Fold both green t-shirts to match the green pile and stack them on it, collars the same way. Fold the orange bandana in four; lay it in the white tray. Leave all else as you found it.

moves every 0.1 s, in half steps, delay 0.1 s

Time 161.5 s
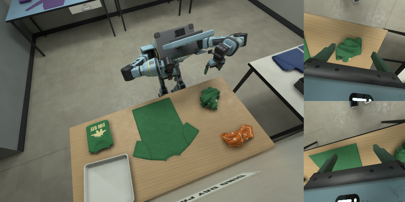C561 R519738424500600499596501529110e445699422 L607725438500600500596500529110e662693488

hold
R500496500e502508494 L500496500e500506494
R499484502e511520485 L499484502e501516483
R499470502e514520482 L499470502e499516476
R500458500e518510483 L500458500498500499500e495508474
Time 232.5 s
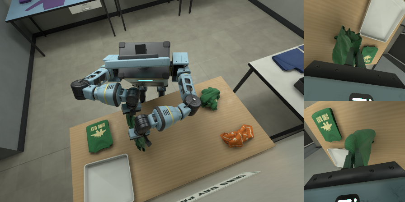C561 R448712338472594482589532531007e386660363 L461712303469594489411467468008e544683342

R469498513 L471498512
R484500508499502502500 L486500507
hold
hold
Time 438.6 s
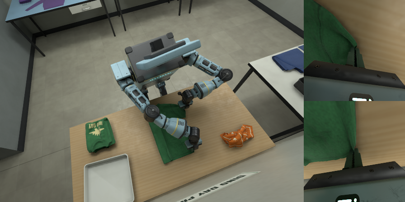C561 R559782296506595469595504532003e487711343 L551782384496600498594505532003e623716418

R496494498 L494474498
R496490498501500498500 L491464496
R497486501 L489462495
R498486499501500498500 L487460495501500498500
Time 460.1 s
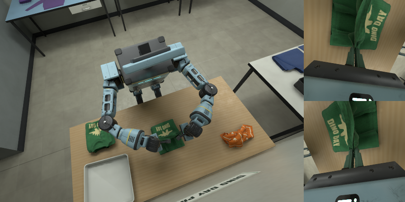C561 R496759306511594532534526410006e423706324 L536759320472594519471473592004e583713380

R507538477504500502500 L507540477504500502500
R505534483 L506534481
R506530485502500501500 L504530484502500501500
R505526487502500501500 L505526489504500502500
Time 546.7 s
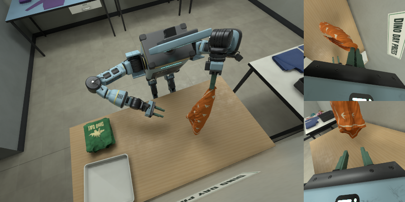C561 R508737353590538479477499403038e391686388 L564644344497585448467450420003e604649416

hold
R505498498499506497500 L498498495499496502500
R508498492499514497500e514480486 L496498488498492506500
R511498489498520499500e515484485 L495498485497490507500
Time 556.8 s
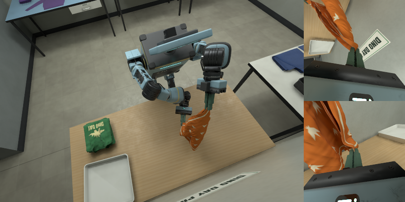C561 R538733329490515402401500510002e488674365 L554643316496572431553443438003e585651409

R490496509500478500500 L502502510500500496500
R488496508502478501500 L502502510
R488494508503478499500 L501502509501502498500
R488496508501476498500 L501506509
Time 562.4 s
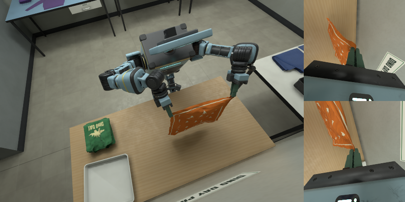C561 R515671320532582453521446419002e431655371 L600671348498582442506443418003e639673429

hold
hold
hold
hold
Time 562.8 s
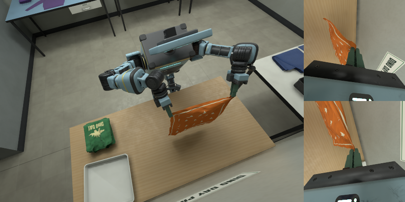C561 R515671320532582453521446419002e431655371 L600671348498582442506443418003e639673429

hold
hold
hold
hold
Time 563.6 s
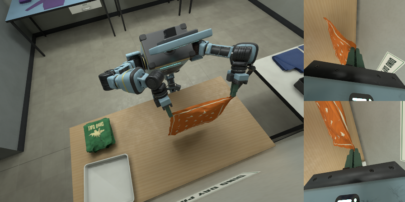C561 R515671320532582453521446419002e431655371 L600671348498582442506443418003e639673429

hold
hold
hold
hold
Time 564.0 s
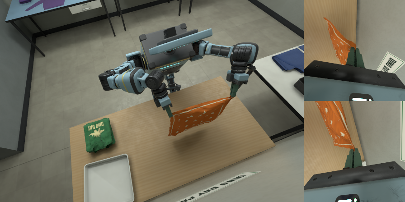C561 R515671320532582453521446419002e431655371 L600671348498582442506443418003e639673429

hold
hold
hold
hold
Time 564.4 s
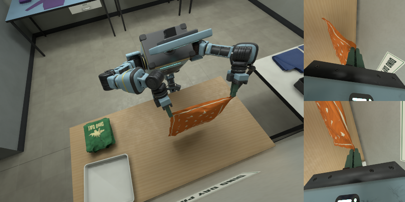C561 R515671320532582453521446419002e431655371 L600671348498582442506443418003e639673429

R496500509504500502500 L498500510504504500500
R492500520507498503500e499506497 L496500520507506499500
R489500528509498504500e499512493 L493500527509506499500
R485504531511500505500 L491502533511506500500
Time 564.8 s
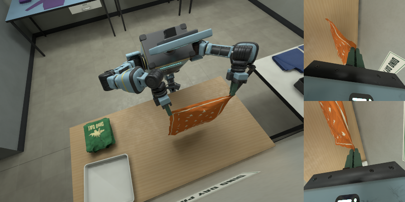C561 R513671324531585457523450416002e431656371 L599671352496584446503446416003e639673429

R485504535514500504500 L490502539513508501500e507492514
R482504543517498505500 L490504546516510502500e509482521
R479502550518498508500 L487504553519512501500e507474525
R479504556520498508500 L484506558520514499500e507476525
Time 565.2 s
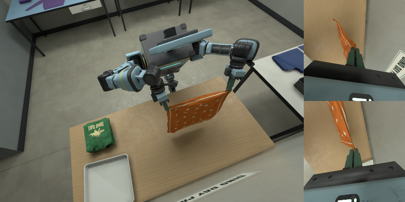C561 R509671333528591468525461411002e429656372 L597671361492590456497456410003e641669433

R477508562523498507500 L483506562522514500500e507474529
R478506564521498507500 L482504564521514502500e508480527
R478506564519498506500 L481506566517514501500e511488526
R478506564516498504500 L481508566514514502500e511486531
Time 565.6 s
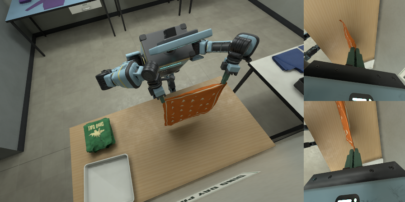C561 R504673347524596482528476407002e425656373 L593673375488595471487469406003e643665439

R478508563513498505500 L481506561512514503500e511488531
R481508557511498505500 L481508557510512502500
R483506551511498505500 L484506550508510501500
R486508544509498504500 L486506544508510501500
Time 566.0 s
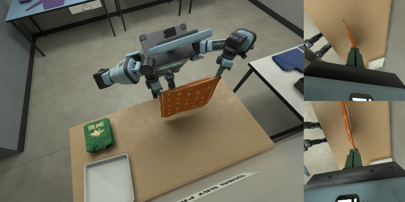C561 R500675360520598492530486406002e421656375 L588675389484597480478476405003e645664444

R489506537508500501500 L488506538506510500500
R491504533508500501500 L489506532506508500500
R490504528506500502500 L489504526504506500500
R493504523506500502500 L493504521504504500500
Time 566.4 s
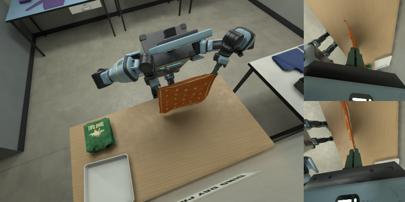C561 R498676367519598496530490405002e419657376 L586676395483597484473480406003e646664446

L496502514
R498502504
hold
R500500500
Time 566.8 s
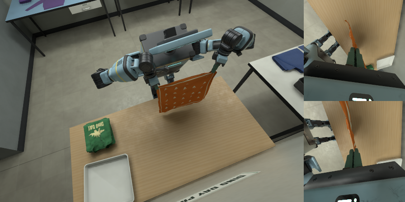C561 R497676368519598497530491405002e419657376 L586676397483597485473481406003e646665446

hold
hold
hold
hold
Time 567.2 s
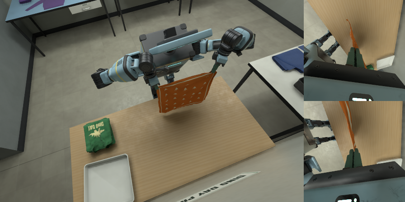C561 R497676368519598497530491405002e419657376 L586676397483597485473481406003e646665446

hold
hold
hold
R504508491 L502508490500504500500
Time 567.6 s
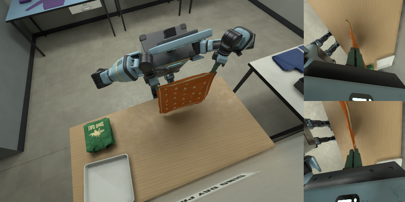C561 R497676368519598497530491405002e419657376 L586676397483597485473481406003e646665446

R506516481 L506516481498506499500
R508520475e502504496 L508522475498506499500
R508520475 L507522477499506497500
R507522477 L507522477499508497500
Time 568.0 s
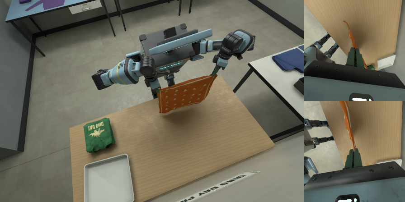C561 R499681363519598497530492405002e419658375 L587681392483597485467480408003e646667445

R508524475 L509524473498508499500
R510526470498500499500 L510526470498506499500
R511528468 L510528470498506499500
R509530467498500499500 L511530468496506498500
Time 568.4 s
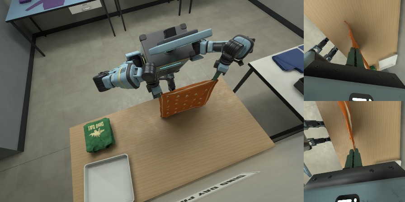C561 R501686358519598497530491405002e421661372 L589686386483597485463479409003e647670442

R510532465496500498500 L510532465494504498500
R512534462496500498500 L512534462494504498500
R512536460496500498500 L512536460497506497500
R516538457496500498500 L513538458494506498500
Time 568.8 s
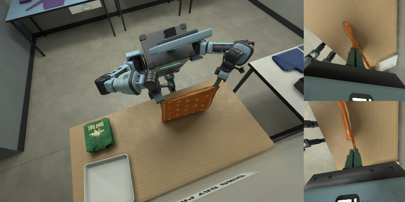C561 R503693349520598494530488405002e422665370 L592693378484597483459477412003e647675440

R514540456496500498500 L514540456494506498500
R515538454496502498500e511512489 L517538455494506498500
R515540452496500498500e513510490 L517540455497506497500
R515540452496500498500 L515540452497506497500
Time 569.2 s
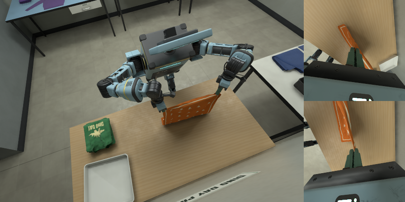C561 R507702339521597492530486406002e425668367 L595702368485597480455475414003e646679437

R515540452 L515540452496506498500
R515536452498500499500 L515538454496506498500
R515538454498500499500 L517538455496506498500e493510486
R514536456496502498500 L514536456494506498500
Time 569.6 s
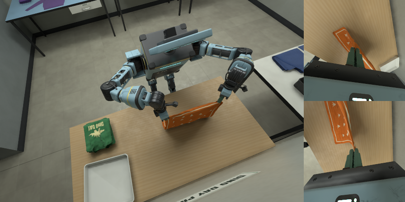C561 R510711329521597490529484406002e429673364 L599711358485597479450474417003e645683433

R515534459 L513532458
R514532460498500499500 L512532462499504497500
R513532462 L512532462499506497500
R510528465 L513530464498506499500
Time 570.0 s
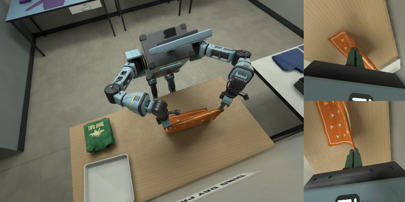C561 R513719319522597489529483406002e434676361 L602719348486596478446473420003e642686428

R509526467 L511528468498504499500
R510524470 L510524472498504499500
R510522472 L509522473499504497500
R508522475 L508522475499504497500
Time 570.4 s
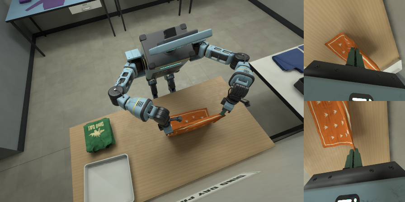C561 R515723313521597489529483406002e439679359 L604723342486596477444473422003e640688425

R508520475 L508520475498504499500
R507518477 L507518477
R507516479 L507516479500502500500
R503510488 L505510487
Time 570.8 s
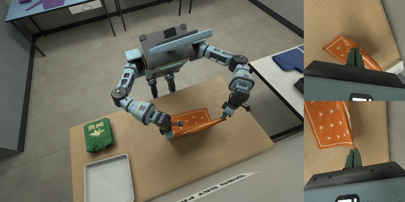C561 R517728308522597489529483406002e443682358 L605728337485596477442473423003e637690422

R502504496
hold
hold
hold
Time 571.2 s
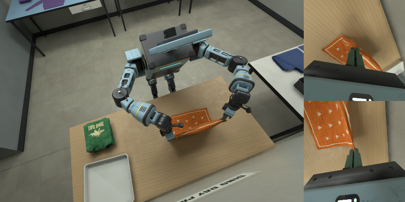C561 R517728308522597489529483406002e443682358 L606728336485596477442473423003e637690422

hold
hold
hold
hold
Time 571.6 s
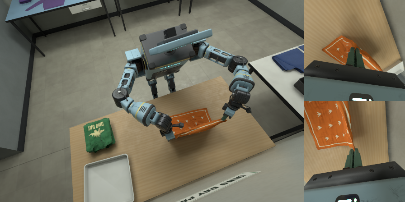C561 R517728308522597489529483406002e443682358 L606728336485596477442473423003e637690422

hold
R501500498498502499500 L501500492498502499500
R500500494496504498500 L502500484496504498500
R500498489494506498500 L503500473494506498500
R501498487492508499500e497490503 L506498466493506497500
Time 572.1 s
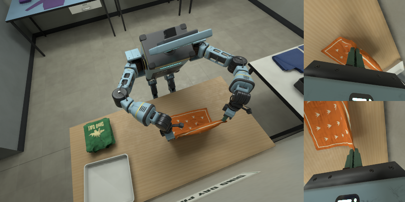C561 R517728306522596485526479406002e442682358 L606728332486596475439471426003e635690420

R502498486490508498500 L507498457490508498500
R501496483491510496500 L508498454490508498500
R501500483491510496500 L508500456490508498500
R500498485490508498500 L505498461490506498500
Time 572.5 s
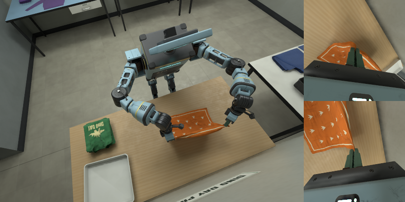C561 R517728303523595478519473406002e442681359 L608728323485594469435467431003e630690415

R500498489494506500500 L505498472493504497500
R501498492496506498500 L504498480494504498500
hold
L500500496
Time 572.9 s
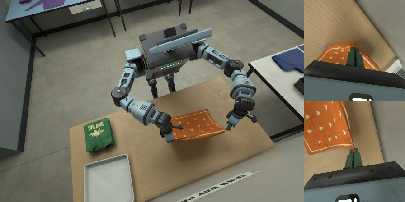C561 R517727301523594473515470406002e442681359 L609727319486593466433466434003e628690413

hold
hold
hold
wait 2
R503512503 L503512503500504500500
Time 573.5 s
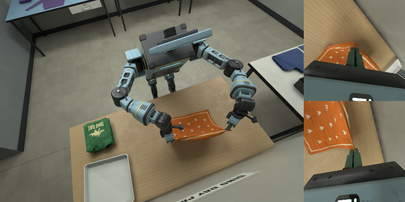C561 R517727301523594474516470406002e442681359 L608727319486593466433465434003e628690413

R505524509500502500500 L508526506500508500500
R507530514 L510532508498508499500
R507530514 L509528510498508499500
R504528517500502500500 L506526511498510499500
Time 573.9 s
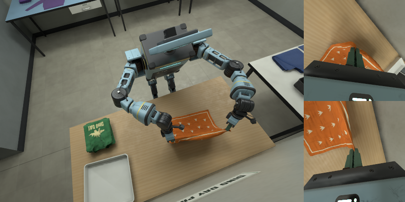C561 R519733304522594473515470406002e441683358 L610733320484593466429465439003e630694415

R501524520 L503524514499512497500
R500518526498502499500 L501518520497510497500
R497514533 L499514528497510497500
R494512541498500499500 L497514538495512496500
